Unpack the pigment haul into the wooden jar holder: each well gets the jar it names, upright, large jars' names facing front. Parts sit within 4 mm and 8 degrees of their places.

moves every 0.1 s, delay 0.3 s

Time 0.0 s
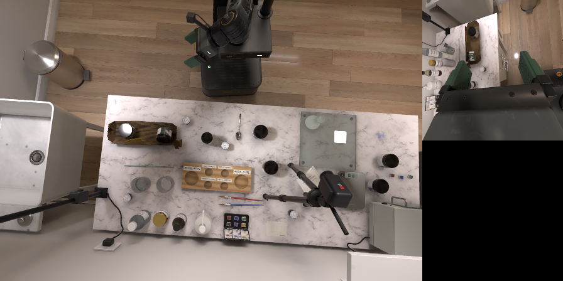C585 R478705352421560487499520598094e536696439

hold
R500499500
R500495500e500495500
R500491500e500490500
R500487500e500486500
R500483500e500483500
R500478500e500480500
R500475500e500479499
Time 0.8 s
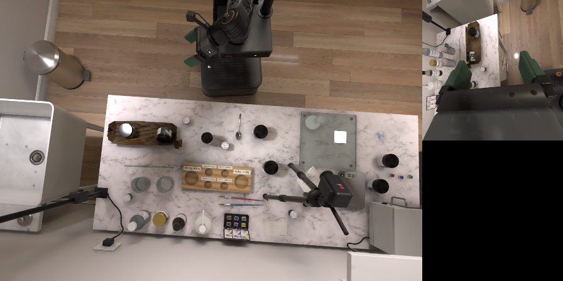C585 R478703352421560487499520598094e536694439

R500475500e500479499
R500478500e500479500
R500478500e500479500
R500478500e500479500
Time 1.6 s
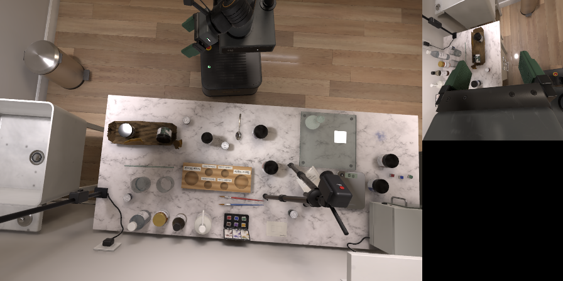C585 R478684352421560487499520598094e536677438

R500479500e500479500
R499480500e500479500
R499479500e500479500
R500478500e500479500
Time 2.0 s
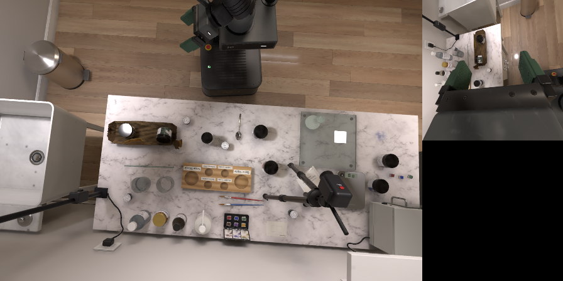C585 R478675352421560487499520598094e536668438

R501479500e500479500
R500480500e500479500
R500480500e500479500
R500479500e500479500
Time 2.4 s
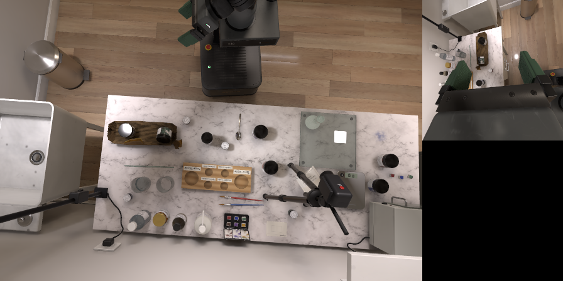C585 R477666352421560487499520598094e536658438

R500478500e500479500
R500480500e500479500
R500480500e500479500
R500478500e500479500
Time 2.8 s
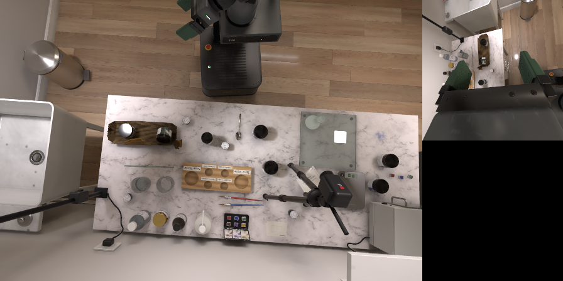C585 R478657352421560487499520598094e536649438

R500478500e500479500
R500480500e500479500
R500483500e500479501
R500487500e500480501
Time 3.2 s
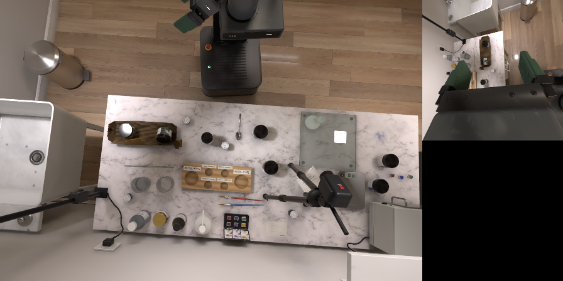C585 R478647352421560487499520598094e536640438

R500491500e500487501
Re500495500
R500498500
hold
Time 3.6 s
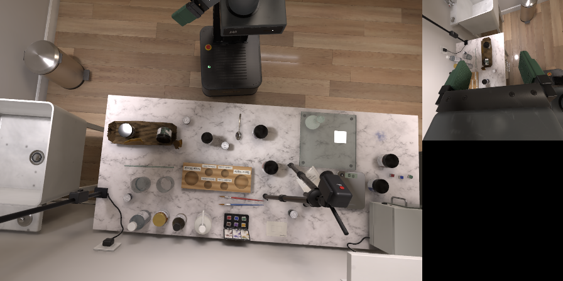C585 R478640352421560487499520598094e536631439

hold
hold
B501500501
B507500505
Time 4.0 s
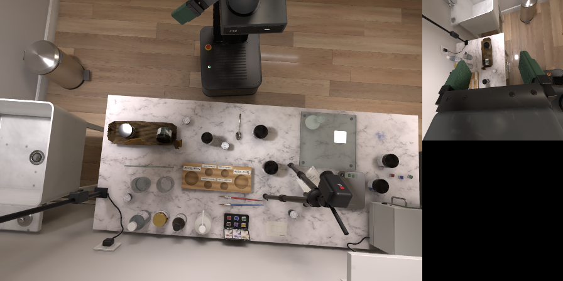C585 R478639352421560487499520598094e536630439

B518500512
B529501520
R500501497 B539501527
B548501532
R501500498 B555502536
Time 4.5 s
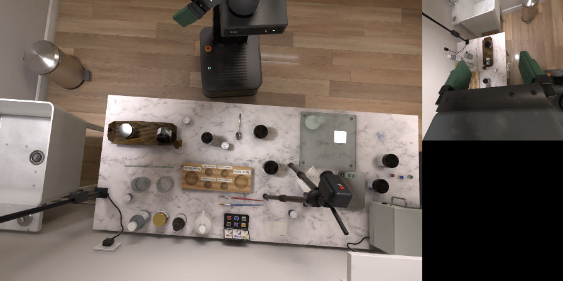C585 R479639348422560485497520598094e536630435

B561502542
B564503543
B566503544
B566503543
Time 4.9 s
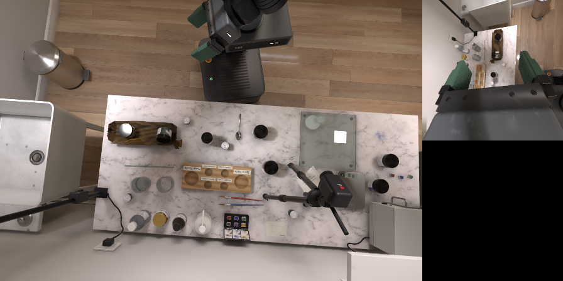C585 R491639323423560478488520597094e540630415

B564502540
B560502539
B553502536
B545502531
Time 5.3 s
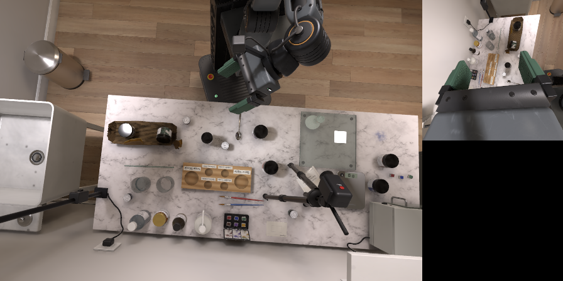C585 R512639290427560468475520595094e547630388

R499499502 B536501523
B526501516
B515500509
B508500500
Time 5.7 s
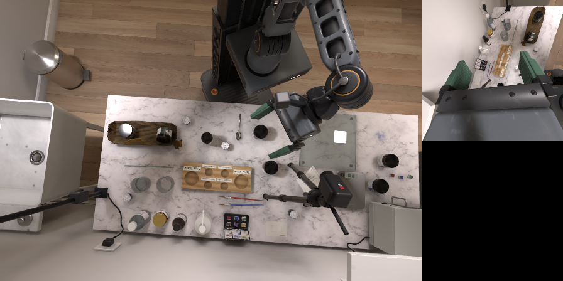C585 R532639265431560460465519592094e556630366

B514500486
B528500470
R500502495 B542499456
B548498448
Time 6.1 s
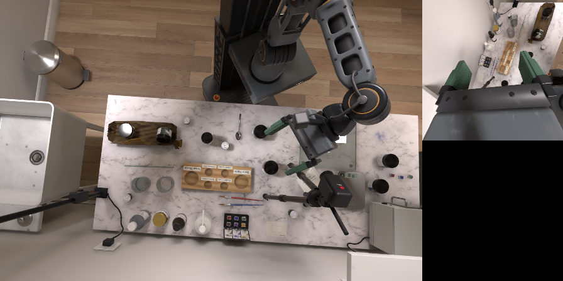C585 R538639257432560458462520590094e560630359

B546498450
B536499462
R500499502 B521499479
hold
